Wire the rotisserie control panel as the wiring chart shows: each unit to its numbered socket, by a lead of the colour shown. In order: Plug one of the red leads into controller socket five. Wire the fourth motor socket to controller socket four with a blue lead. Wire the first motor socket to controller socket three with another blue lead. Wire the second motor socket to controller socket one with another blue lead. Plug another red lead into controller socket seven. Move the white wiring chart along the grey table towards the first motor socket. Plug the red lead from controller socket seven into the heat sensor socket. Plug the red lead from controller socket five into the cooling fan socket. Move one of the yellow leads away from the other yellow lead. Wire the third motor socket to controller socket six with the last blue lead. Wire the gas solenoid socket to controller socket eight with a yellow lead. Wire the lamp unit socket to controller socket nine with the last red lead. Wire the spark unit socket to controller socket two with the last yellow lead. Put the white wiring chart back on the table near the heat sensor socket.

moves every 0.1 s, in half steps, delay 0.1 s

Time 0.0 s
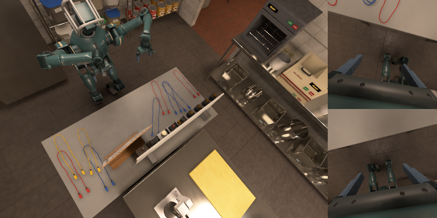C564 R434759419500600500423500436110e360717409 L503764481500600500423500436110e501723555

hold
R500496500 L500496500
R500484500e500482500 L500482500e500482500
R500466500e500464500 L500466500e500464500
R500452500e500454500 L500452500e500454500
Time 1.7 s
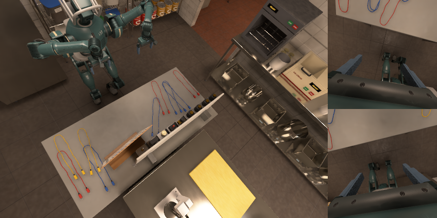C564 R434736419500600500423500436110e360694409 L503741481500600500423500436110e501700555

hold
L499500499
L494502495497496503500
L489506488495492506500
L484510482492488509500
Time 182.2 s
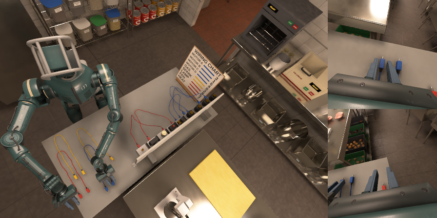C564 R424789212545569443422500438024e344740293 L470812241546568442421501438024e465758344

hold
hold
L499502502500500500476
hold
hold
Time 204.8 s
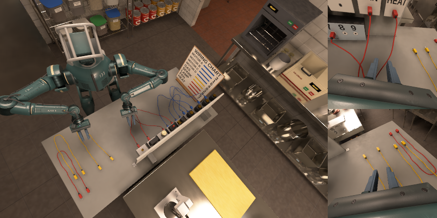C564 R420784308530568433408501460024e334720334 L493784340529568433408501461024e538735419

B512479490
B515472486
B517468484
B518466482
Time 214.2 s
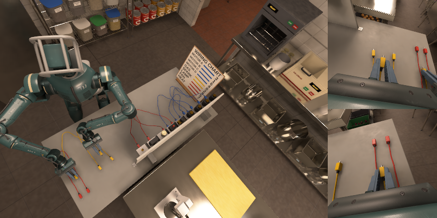C564 R408814251550568446426501433013e316746304 L445792289546569444422500437013e487738348

R491482503 L515488513500510500500
R484456510e482462509 L530472526500520500500
R480436523499506502500 L541458538500526500500
R473434533499512502500 L545454545500528500500
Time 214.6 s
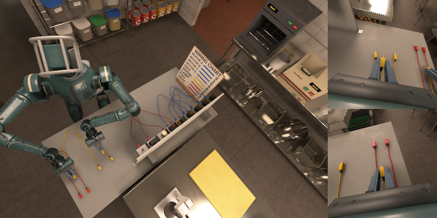C564 R406808252549568445425500434013e314743305 L449789293540568439417500445013e493736353

R464436548500518500500 L546454548500530500500e578478593
R458434560502524501500 L546456546500530500500e570484599
R454434567501530503500 L538462539500526500500
R453436569499530502500e474462523 L528472530500520500500
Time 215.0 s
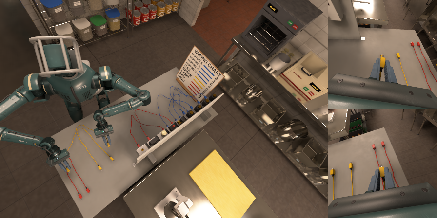C564 R398794263540569439416500445013e306736309 L459779303526568432407500464013e509732372

R452436567500530500500e478460524 L516484515
R453438565500530500500e483462522
R459446557501526503500e488466517 L500500500500500500500
R469460545501520503500e496472513
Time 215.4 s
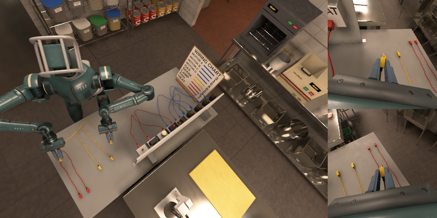C564 R388781277526568432407499464013e301728314 L461776306521568430404500470013e514732381

R483478526
R495492509500504500500
hold
hold
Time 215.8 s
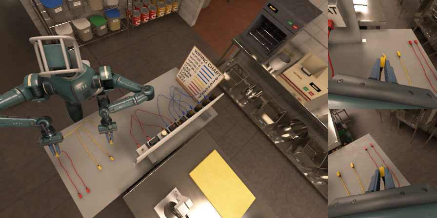C564 R385777282520569430404499471013e300724316 L461776306521568430404500471013e514732382

R500500500
hold
B500502503
B499505513
B499510527
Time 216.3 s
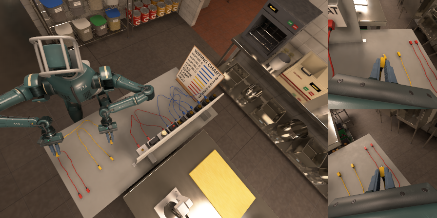C564 R386777282521569430405499470013e300724316 L462776306522568430405500470013e515732382

B498515541
B497520552
B496523562
B496526569
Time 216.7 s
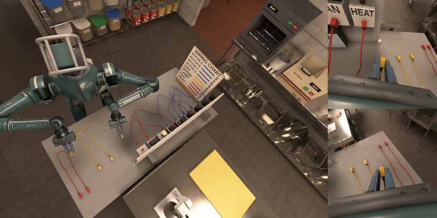C564 R413777287531569435410499456013e323724307 L484776323532568434410500456013e525732406

B496527574
B495528576
B495527574
B496526570
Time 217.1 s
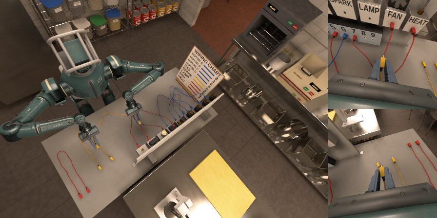C564 R445777299543569442420499439013e349724302 L508776348544568442421499439013e531732433

B497523563
B497520554
B497515542
B498510529
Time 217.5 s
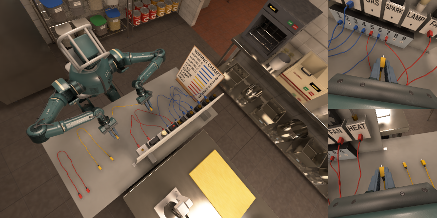C564 R474777317553569451433499425013e383724302 L527776377554568451434499425013e532732470

B500505515
hold
hold
hold
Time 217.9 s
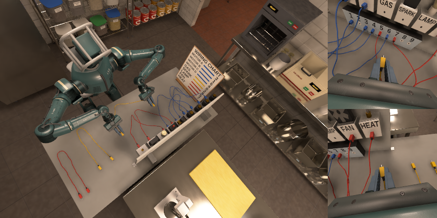C564 R477777320555569453435499424013e387724302 L529776381556568453436500423013e532732474

hold
hold
R500526521 L526500507500504500500
R505548543 L556498513500506500500
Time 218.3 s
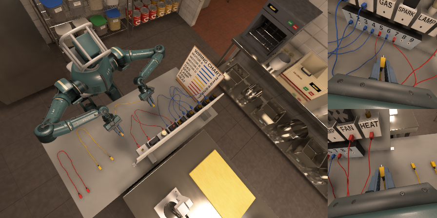C564 R477779321555569453435499424013e389724302 L530776381555568452435500424013e532733475

R531546562500504500500 L578498521500510500500
R558528569500508500500e624494530 L586498522500512500500
R576516572500508500500e631486547 L592496522500512500500
R582508570502508499500 L592496522500512500500
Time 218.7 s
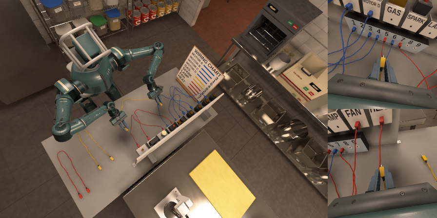C564 R485785333553568450433499426013e405725305 L545776385552569449430500429013e530737486

R583504569502510499500 L590496524500512497500
R582504567502510499500 L587496523500510497500
R582504567500510500500e594510572 L574496519500508500500
R582506564500508500500e584512576 L556498513500508500500
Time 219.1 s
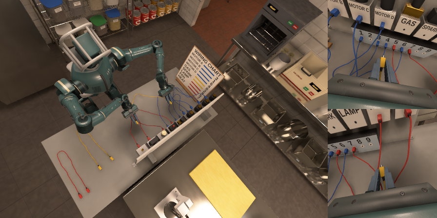C564 R503787347550569447427499431013e430725318 L564775390548568445424500434013e528741494

R588512552502508499500e573522572 L532498507
R594522531500508497500e562532565
R591534494e544536547
R586544462e528542524
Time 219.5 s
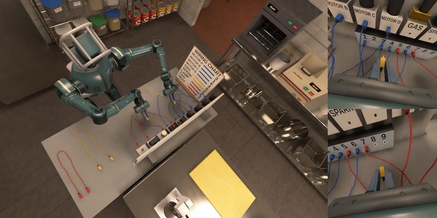C564 R522790357546568443423500437013e446730334 L570775391546568443423500437013e527741495

R576548439502500499500e516546507
R569548432e511544504
R557542437
R544534450
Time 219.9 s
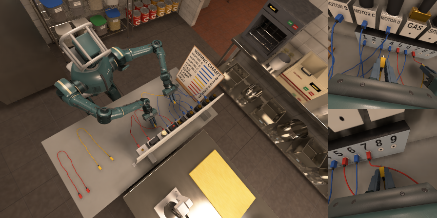C564 R538800345546569444422500437013e451739338 L570775391546568443423500437013e527741495

R524518469
hold
hold
R500500497
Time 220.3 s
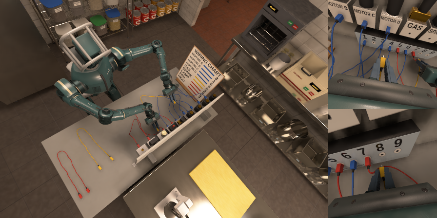C564 R542804340546569444423500437013e452744339 L570775391546568443423500437013e527741495

hold
hold
L499500498
R500502497 L499502498
L499502498
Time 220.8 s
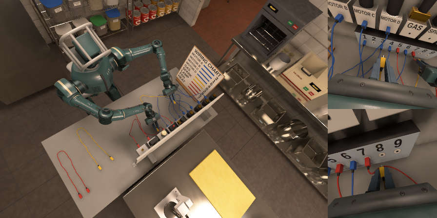C564 R542804340546568444423500437013e452744338 L570775391546568443423500437013e527741495

hold
R500500500
hold
R501496494
R503488485
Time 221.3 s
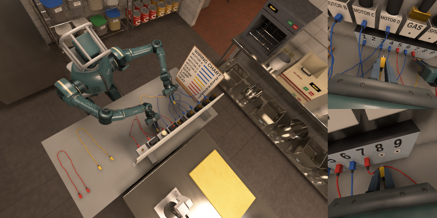C564 R542804340546568444423500437013e452744338 L570775391546568443423500437013e527741495

R508484478
R509486477
R510492481
R511496483
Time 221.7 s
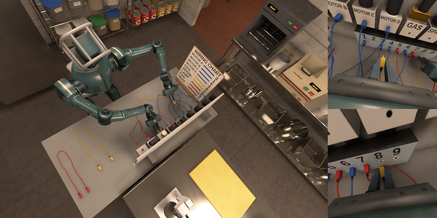C564 R544801335546569444423500437013e452744337 L570775391546568443423500437013e527741495

R513500484
R514500483
R515500480499500498500
R519502476
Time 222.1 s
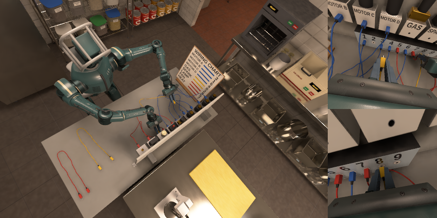C564 R546801333546569444422500437013e452745338 L569775391546568443423500437013e527741495

R519502476
R513500481
R513500481
hold
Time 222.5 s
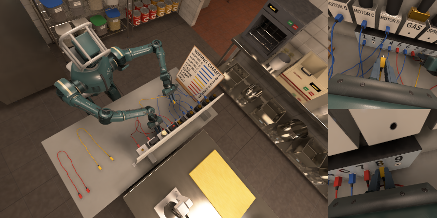C564 R546801332545569444422500437013e452746339 L569774391547568443423500437013e527741495

hold
R505500491
R499500498e496488495
R497500503
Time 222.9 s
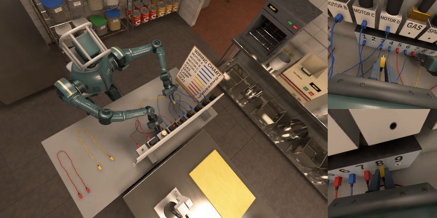C564 R546801332546569444423500437013e452745338 L570775391546568443423500437013e527741495

hold
R498500501
hold
R498500501498500501511
hold
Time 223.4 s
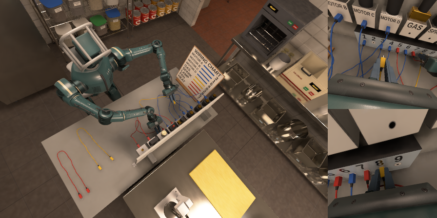C564 R546801332547568444423501437013e452744338 L570775391546568443423500437013e528741495

hold
hold
R495500504
R481496524
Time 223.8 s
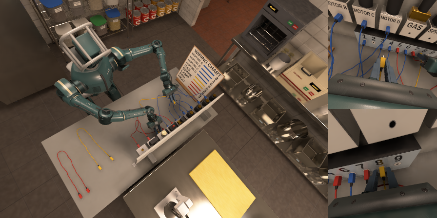C564 R546801332546568443423500437024e452744338 L570775391546568443423500437013e527741495

R463492544
R451486559
R445480565e488466492
R439466564e488458495
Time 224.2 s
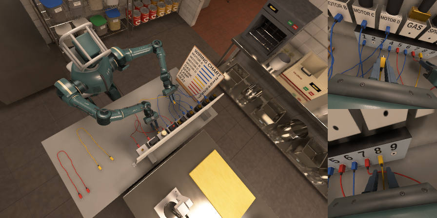C564 R538799342547568443423500436024e451741336 L570775391546568443423500437013e527741495

R433456564501500502500e485454494 L495498497
R428450560e485454494 L475498479e504486486
R425452550e482460491 L451500457
R418462517e470466473 L442500434
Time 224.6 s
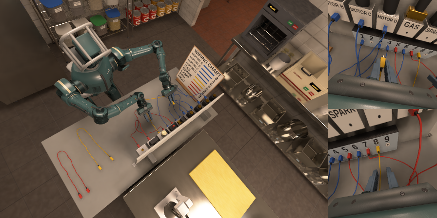C564 R523789355547568444423500436024e447732335 L566775388546568443423500437013e528740494

R415478482e454470455 L448500419
R427490462e452478452 L484498406
R444496461 L521500407
R469500476 L540502420
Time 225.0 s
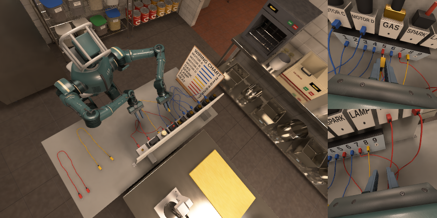C564 R507785351547568444423500436024e439725327 L560774370547568444423500437013e532736479

L537502441
L524500469
R500500500
hold
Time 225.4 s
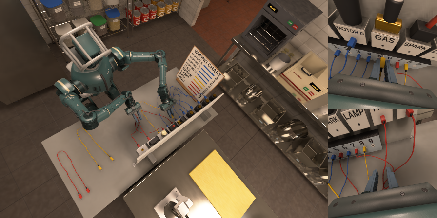C564 R505785350546568444423500436024e436725323 L566775360546568444423500437013e534736466

L500500500
L502500499
L512494495
L521490490
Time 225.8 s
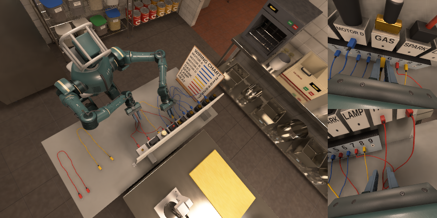C564 R505785349546568444423500436024e436725323 L567774359546568443423500437013e534736465

L523490486
L520492486
L517494486
L516498484
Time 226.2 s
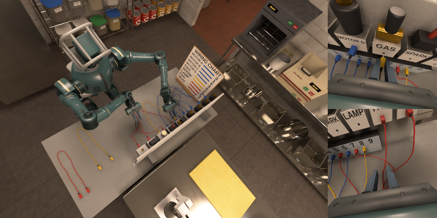C564 R505785349546568444423500436024e436725323 L571772357546568444423500437013e534736462

L514500483
L514500483e497494481
L517502480
L520502478
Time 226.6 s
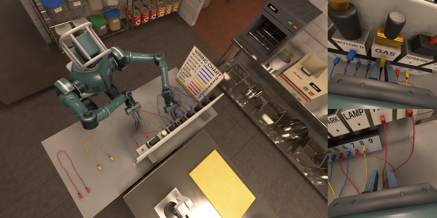C564 R505785350546568444423500436024e436725323 L572772354546569444423500437013e533735459

L517502483
hold
hold
L508500494
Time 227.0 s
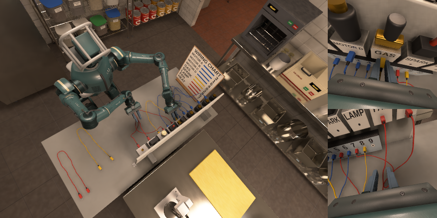C564 R504784350547568443423500436024e436725323 L573772354545570445423500437013e533735457

L501500502
L500500503
hold
hold
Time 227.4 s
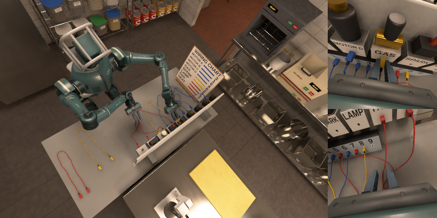C564 R505785349546568444423500437024e436725323 L573772354546568443423500437013e534735459

hold
L498500501
L498500501500500500511
hold
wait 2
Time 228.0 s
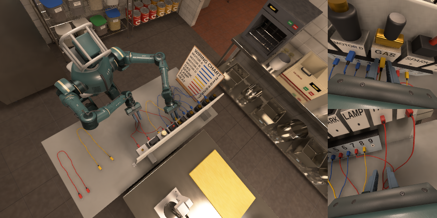C564 R505785349546568444423500436024e436725323 L573772354546568443423500437024e533735459

R497500497 L498500504
R480498483498498501500 L481494524
R458498465498492501500 L462488545
R439496452500488500500e425490445 L448486559
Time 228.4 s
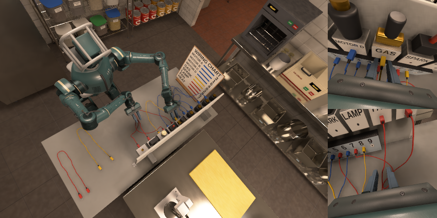C564 R503785348546568444423499436024e434725322 L571772356546568443423500437024e533735461

R431498443500488500500e409492441 L442490564e492492569
R427498438500488500500e397498443 L434504568e489498571
R426498439500488500500e387504446 L424518568e490506569
R429496440500488500500e379510452 L418526564e489512559
